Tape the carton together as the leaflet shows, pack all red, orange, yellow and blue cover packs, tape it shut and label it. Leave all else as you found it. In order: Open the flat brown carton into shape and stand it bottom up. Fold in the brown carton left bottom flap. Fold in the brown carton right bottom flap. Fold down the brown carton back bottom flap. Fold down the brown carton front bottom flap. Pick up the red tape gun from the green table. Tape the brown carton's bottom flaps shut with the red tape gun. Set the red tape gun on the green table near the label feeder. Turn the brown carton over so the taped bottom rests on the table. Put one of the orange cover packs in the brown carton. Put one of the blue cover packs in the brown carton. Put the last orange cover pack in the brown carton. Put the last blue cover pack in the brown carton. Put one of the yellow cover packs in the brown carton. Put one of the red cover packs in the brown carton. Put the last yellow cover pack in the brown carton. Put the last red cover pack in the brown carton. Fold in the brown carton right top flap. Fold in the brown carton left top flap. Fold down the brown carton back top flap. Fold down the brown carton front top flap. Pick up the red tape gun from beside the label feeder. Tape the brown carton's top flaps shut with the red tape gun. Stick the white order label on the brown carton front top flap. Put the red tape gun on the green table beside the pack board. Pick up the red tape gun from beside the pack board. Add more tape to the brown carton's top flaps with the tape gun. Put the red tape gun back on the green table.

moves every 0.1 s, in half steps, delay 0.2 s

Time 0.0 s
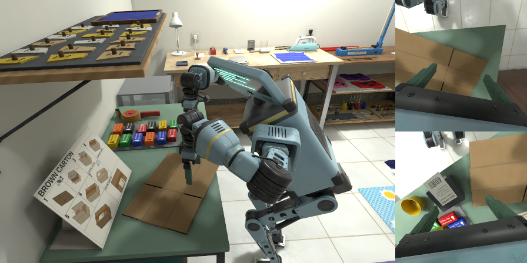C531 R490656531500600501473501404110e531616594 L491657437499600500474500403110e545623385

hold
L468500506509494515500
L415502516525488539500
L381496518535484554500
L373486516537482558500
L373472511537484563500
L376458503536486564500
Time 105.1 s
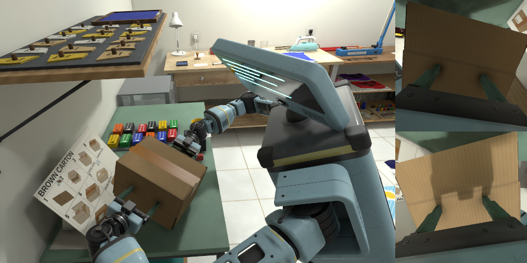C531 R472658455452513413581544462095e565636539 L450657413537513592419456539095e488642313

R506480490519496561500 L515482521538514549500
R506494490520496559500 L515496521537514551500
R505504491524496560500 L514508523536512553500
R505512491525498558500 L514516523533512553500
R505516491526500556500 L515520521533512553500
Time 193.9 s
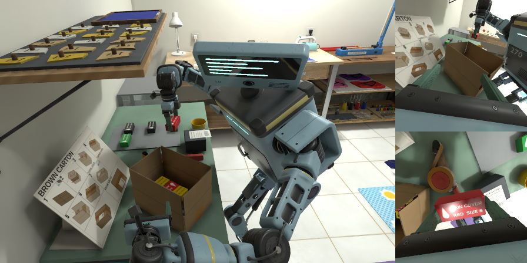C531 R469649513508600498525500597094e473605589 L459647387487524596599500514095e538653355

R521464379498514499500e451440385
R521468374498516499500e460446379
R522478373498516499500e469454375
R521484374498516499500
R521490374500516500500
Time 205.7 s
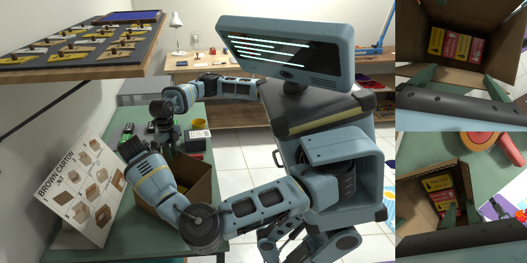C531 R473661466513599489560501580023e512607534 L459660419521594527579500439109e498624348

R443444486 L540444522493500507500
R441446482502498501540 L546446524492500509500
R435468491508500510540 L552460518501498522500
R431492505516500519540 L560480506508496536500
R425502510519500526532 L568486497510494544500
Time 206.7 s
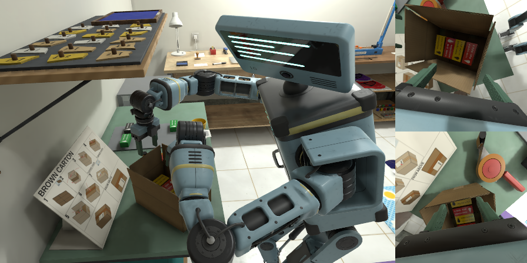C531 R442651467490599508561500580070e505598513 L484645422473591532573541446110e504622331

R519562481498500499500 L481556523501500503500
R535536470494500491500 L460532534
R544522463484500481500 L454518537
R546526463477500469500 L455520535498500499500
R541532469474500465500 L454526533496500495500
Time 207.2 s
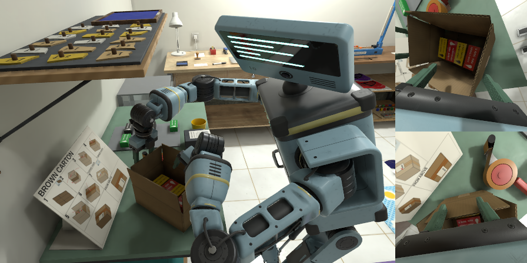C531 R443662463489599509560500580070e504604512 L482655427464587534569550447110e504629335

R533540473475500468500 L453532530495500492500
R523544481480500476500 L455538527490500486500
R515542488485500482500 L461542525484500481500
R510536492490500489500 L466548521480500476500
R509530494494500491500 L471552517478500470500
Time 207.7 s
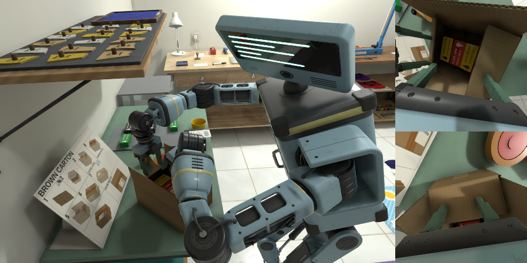C531 R451671457514598489561500579070e504613510 L472663435472592527573538444110e499629348

R504524498495500492500 L477556511474500465500
R500522500494500494500 L482554506473502467500
R499518502 L489536503481502477500
R496510502498500499500 L494516501
hold
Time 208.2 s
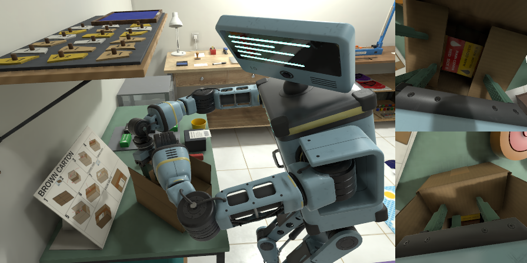C531 R453677456522596484561500580069e504617508 L466676438502600505579502439110e496629366

hold
hold
R495458509491500506500
R492414516483500513500
R502390527475502518500e521456595
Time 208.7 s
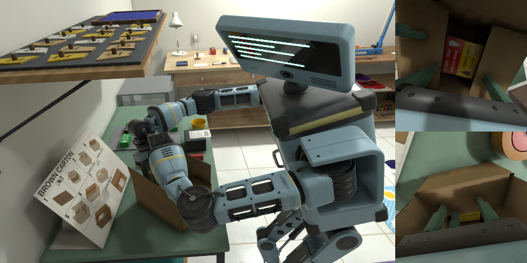C531 R453677456522596483560500580070e504616510 L466677438504600504579500439110e496629366

R519400530471502520510
R531400533467500522500 L498504499500500500500
R542404531466500521500
R564428525466500521500
R586456520466500521500
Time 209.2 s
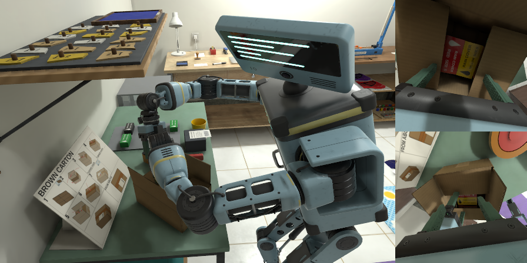C531 R457649463504591459558531575080e514609538 L466677438503600504579500439110e496629366

R596502519469498521500
R598540520469498521500
R594564518470500519500
R588572517472500518500
R587574516471500520500
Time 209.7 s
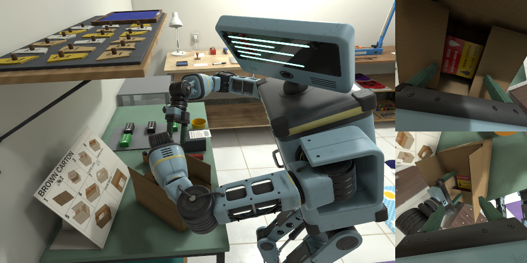C531 R480647469487574434549562561080e541619564 L466677438503600504579500439110e496629366

R580572514471502520500
R539560491479502515500e552516515
R490546463490500508500
R464536452496500502500
R462532455
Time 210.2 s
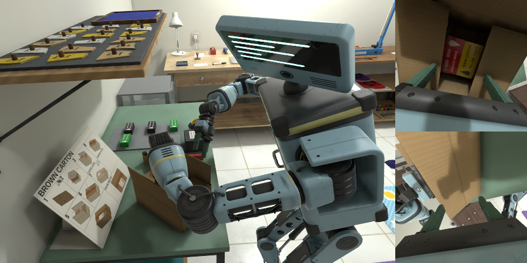C531 R497664470476554420538582544080e558625571 L466677438503600504579500439110e496628366

R464528459
R465534462
R471546468
R479558477 L500498500503496499500
R487568487 L499462497511480497500
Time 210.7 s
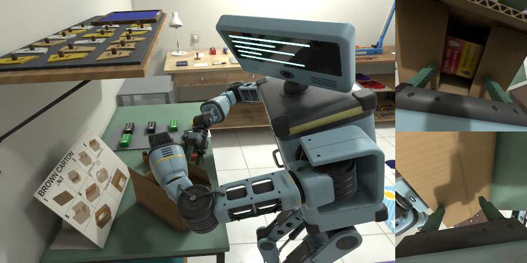C531 R488672458475552418536583542081e547634563 L466677438503600504579500439110e496628366

R494568494 L498422496519460495500
R500550500 L492408490524452496500
L488410485525450494500
L487420480525450494500
L487430471525450494500
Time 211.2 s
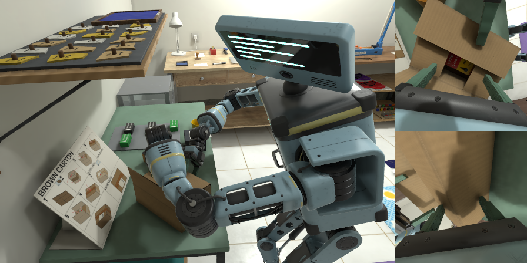C531 R485683455475552418536583542081e546640560 L465661436502598519593505464110e496625358

L500462443528444493500
L516496421529442495500
L525532436525452494500
L528550470517468496500
L534546514509486496500
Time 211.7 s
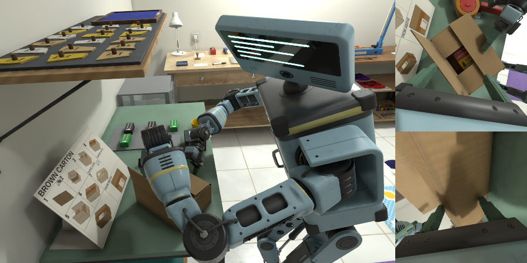C531 R485684455475552418536583542081e546640560 L465651422491591541599503515110e505631335

L539530540
L539526547500500500500
L538532549
L532542550
L525548551
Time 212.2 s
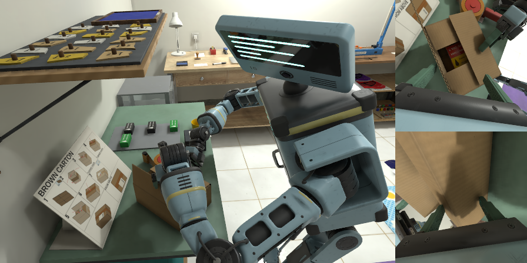C531 R485684455475552418536583542081e546640560 L474660428487588546597501526110e507638336

L514554542
L507556528
L500554512
L498546499
L496532495
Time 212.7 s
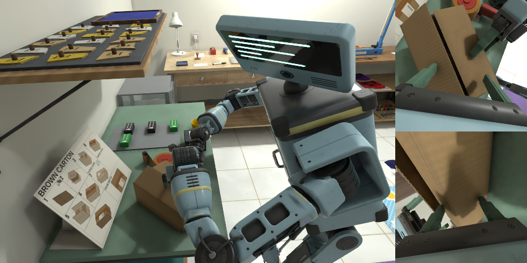C531 R485684455475552419536583542081e546640560 L478672437487588546597501526109e508644341

hold
hold
hold
R508464526
R514424549
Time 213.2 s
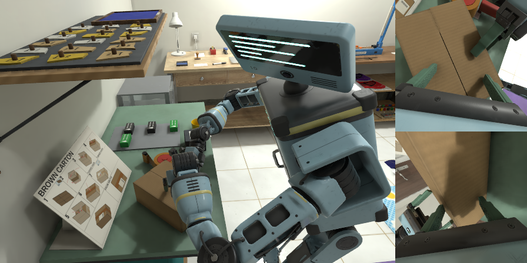C531 R486684456475553419537583543080e546640560 L478674437488587547597500525109e509645341

R512398550e528436543
R510396534e519440533
R505390522
R505394519503498499480
R502428523511494497500
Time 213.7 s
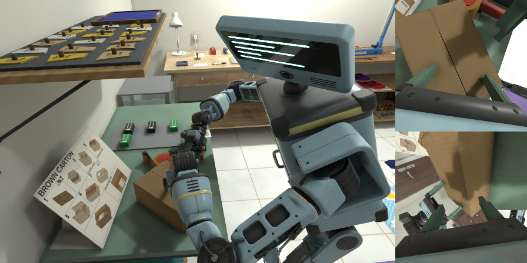C531 R489662465475554419537582543080e552626569 L478674437488587547597500525109e508645341

R497468531522486495500
R489520548540476492500
R483564565554468489500
R477582580559464485500
R474576587560462483500
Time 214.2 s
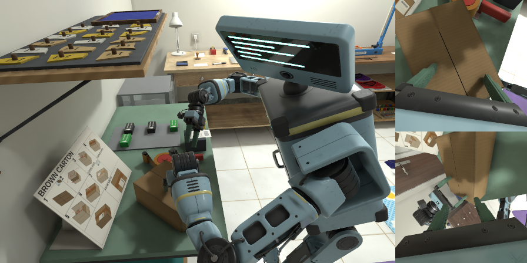C531 R488653475488571431533568565060e546620567 L478674437488587547597500525109e508645341

R473562594559460480500e436484458
R473552601559460477500e437480457
R477538606557458476500e441482454
R483526600551460475500e449486457
R489510564534474483500e467486473
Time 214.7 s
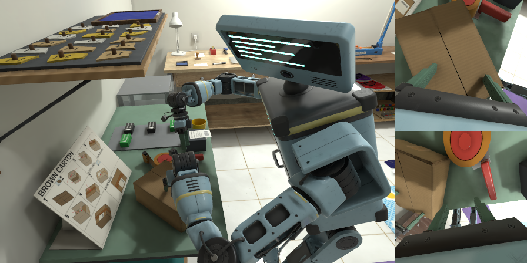C531 R482670500520596478510520597060e531616557 L478674437488587547597500525109e509645341

R496506521
R498502503
hold
hold
hold
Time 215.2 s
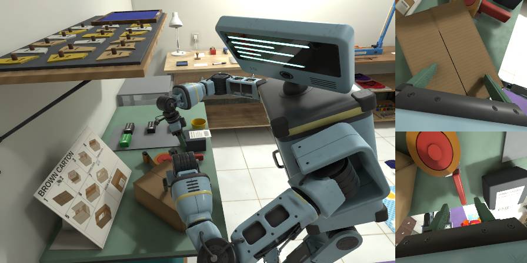C531 R480672511531595501496500600060e527615553 L478674437488587547597500525109e508645341

R498504499
R498504496
hold
hold
R497502501
hold
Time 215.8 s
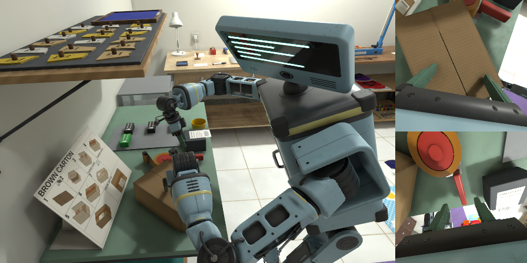C531 R480672510531595501496500600060e526615553 L478674437488587547597500525109e508645341

R497518498
R493558496
R490594496500498500500
R490604496
R492594498500498500500
R496578500
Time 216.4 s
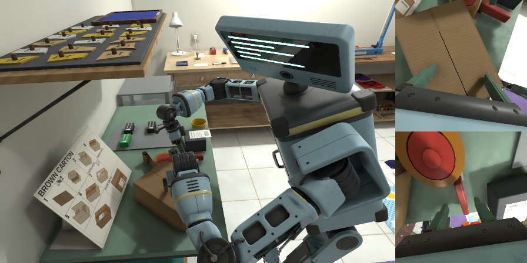C531 R479689509531595501495500600060e525622550 L478674437488587547597500525109e508645341

R497558501
R497530501
hold
hold
R498500499500500500460
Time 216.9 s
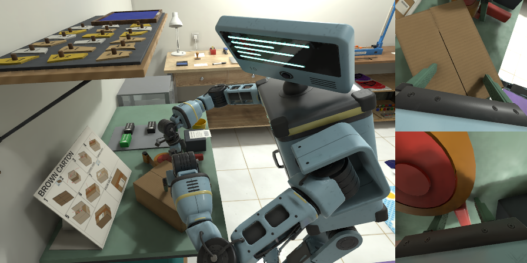C531 R478701509531595501495500600060e524628547 L478674437488587547597500525109e508645341

R498500499500500500460
R498500499500500500460
R498500499500500500460
R497500501500500500473
R498500499
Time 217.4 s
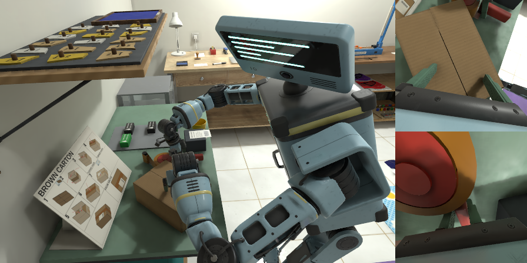C531 R478701509531595501495500600022e524628547 L478674437488587547597500525109e508645341

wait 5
R498498499
hold
hold
hold
R498454499
R498410499499502502500
R487402494495514509500
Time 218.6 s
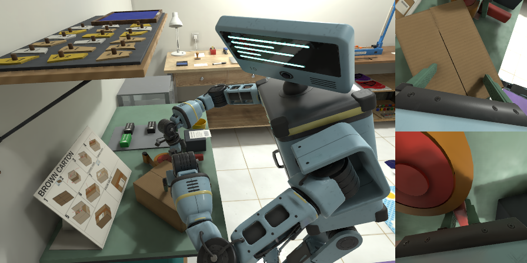C531 R479701509531595502495500600022e524627548 L478674437488587547597500525109e508645341

R479424489490528513500
R466446483481544519500
R455462477475556522500
R451470477470560522500e528498527
R447468475468560518500e527498524
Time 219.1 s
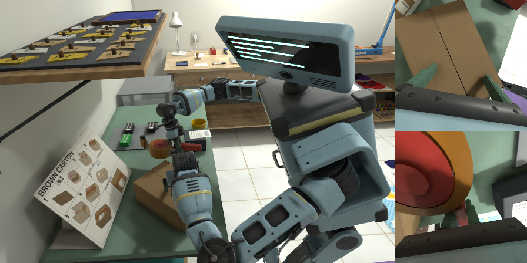C531 R473680506520597486519510598022e529620554 L478674437488587547597500525109e508645341

R446464474464560516500
R442462472461560514500
R441460473459558510500
R440458475456556506500
R440456475454552502500
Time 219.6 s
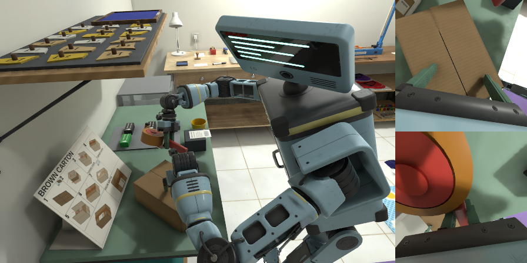C531 R460671499490588453564542565022e534622559 L478674437488587547597500525109e508645341

R441454473451548500500
R441454473447546498500
R439454477445544497500
R441454478444540496500
R442452476440536494500
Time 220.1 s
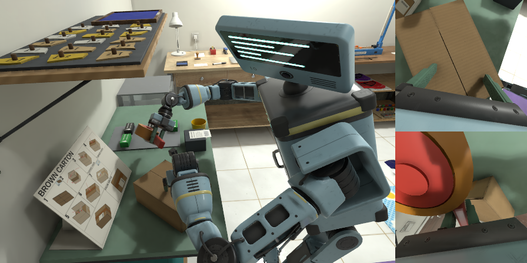C531 R444660492463560429582557505022e536628558 L478674437488587547597500525109e508645341

R444454477440532491500
R445454478438528490500
R449454480435524491500
R452456482435520491500
R454458483433514491500
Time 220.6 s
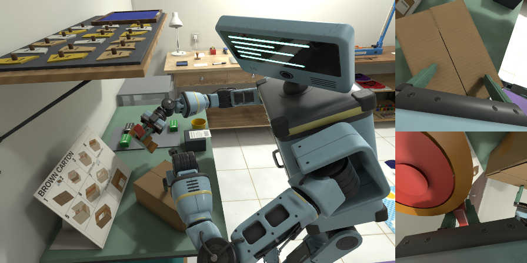C531 R429647486443520421580536451022e534639551 L478674437488587547597500525109e508645341

R457462485433510491500
R463470487434506492500
R472480488442504495500
R492514483463502496500
R510542480485500498500
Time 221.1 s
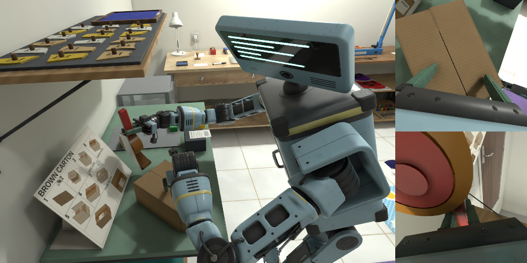C531 R418637482434477428575491434022e529654533 L478674437488587547597500525109e508645341

R511536486496500500500
hold
hold
hold
hold
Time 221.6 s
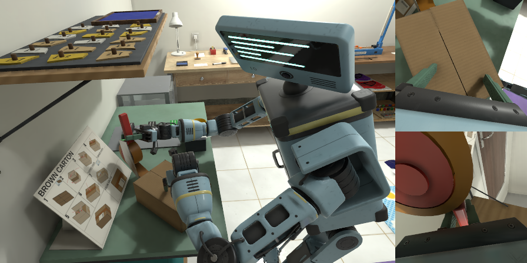C531 R419642479434469432574482436022e532660528 L478674437488587547597500525109e508645341

Re498490511
Re496480521
Re493474526
Re493474526
Re493474524
